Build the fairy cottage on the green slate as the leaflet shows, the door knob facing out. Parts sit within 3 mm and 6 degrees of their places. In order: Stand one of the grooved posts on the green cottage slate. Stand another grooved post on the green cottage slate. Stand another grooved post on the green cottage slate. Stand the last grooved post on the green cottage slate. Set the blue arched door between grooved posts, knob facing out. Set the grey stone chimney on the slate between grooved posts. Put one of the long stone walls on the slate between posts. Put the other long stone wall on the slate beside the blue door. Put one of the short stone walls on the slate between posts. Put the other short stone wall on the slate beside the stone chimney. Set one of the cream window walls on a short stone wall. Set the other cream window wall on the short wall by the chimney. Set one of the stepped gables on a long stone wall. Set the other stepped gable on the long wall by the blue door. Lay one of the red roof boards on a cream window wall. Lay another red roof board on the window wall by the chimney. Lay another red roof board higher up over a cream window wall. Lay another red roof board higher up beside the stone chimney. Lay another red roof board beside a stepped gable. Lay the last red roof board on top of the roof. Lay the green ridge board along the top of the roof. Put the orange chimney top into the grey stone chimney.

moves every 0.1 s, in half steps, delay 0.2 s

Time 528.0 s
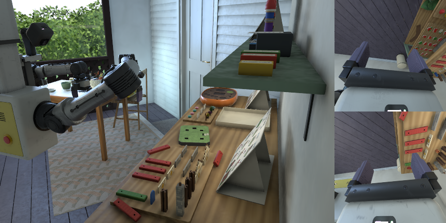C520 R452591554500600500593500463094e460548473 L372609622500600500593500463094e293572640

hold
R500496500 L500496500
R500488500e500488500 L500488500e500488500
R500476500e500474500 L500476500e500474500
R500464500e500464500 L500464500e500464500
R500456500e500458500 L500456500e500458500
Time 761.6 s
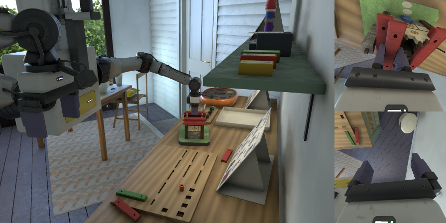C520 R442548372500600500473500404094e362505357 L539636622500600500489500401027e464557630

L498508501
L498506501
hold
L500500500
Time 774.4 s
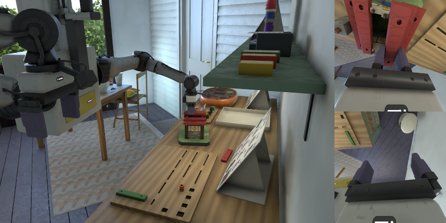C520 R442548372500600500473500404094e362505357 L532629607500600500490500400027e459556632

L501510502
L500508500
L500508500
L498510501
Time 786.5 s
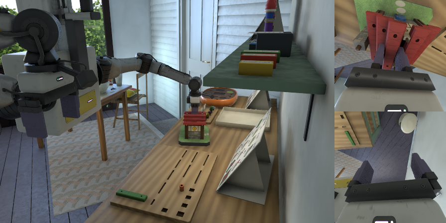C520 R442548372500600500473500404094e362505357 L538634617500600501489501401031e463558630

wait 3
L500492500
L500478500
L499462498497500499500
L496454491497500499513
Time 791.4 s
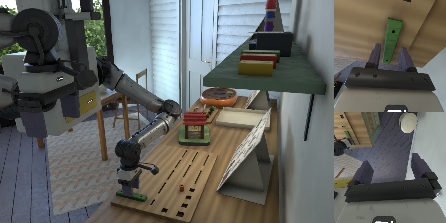C520 R442548372500600500473500404094e362506357 L461660468500600499464500407044e499604540

L498528501
L498520501
L498510501
hold
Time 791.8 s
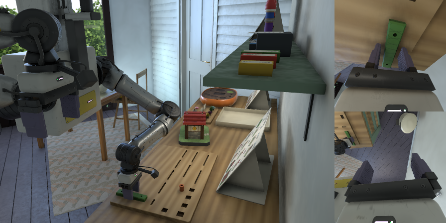C520 R442548372500600500473500404094e362506357 L460665469500600500464500407044e497606541

hold
L502500499500500500460
L500500500500500500460
L500500500500500500460
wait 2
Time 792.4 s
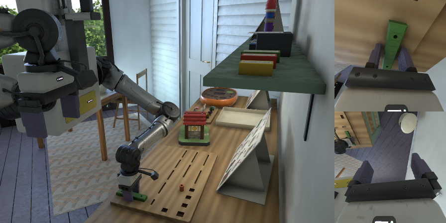C520 R442548372500600500473500404094e362506357 L460666469500600500464500407044e497606541

L501500502500500500464
hold
L500500500
hold
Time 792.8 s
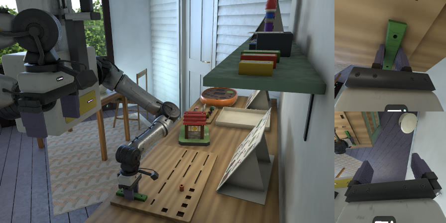C520 R442548372500600500473500404094e362506357 L460666469500600500464500407027e497606541

hold
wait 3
L500490500
L501476502
L506462508e515476504
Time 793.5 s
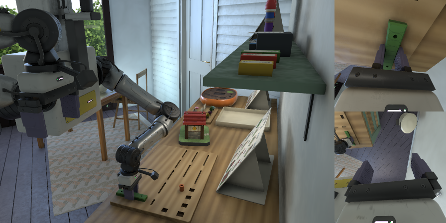C520 R442548372500600500473500404094e362506357 L460665469500600500464500407027e497606541

L511454519
L524460542500498500500
L535472566501496502500
L544478583501494502500
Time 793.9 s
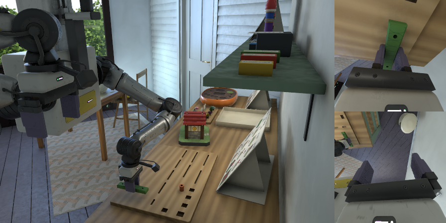C520 R442548372500600500473500404094e362505357 L464656476500600499465499406027e501601546

L550476592500494500500e509456603
L551476596502496499500
L551476596502496499500
L550474594500494500500
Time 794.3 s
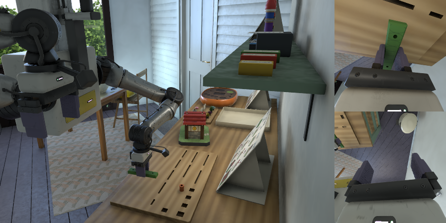C520 R442548372500600500473500404094e362505357 L473651493500600500468500405027e502592569

L551474593500494500500
L552476595500494500500e469440603
L551476593500494500500
L550474594
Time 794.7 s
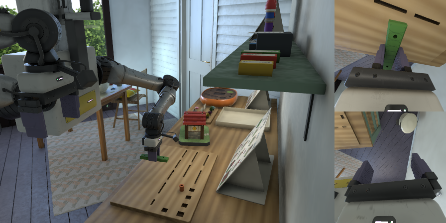C520 R442548372500600500473500404094e362505357 L484646514500600499472499404027e497580593

L550474594501496502500
L552474595502494499500
L552476595502494499500
L551476593500494500500
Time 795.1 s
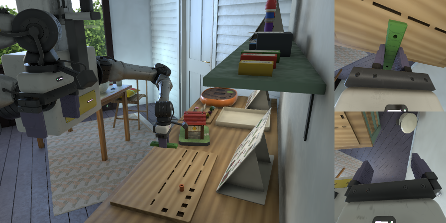C520 R442548372500600500473500404094e362505357 L497639538500600500476500403027e485569613

L551474593500494500500
L551474593500494500500
L552474595500494500500
L550476594
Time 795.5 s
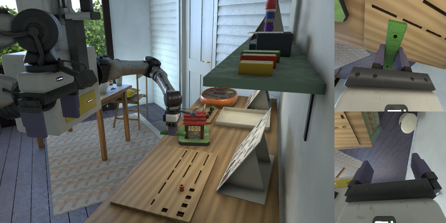C520 R442548372500600500473500404094e362505357 L508633558500600499481499402027e471562625

L550476594502496499500
L552474595502494499500
L551474593500494500500
L551474593500494500500
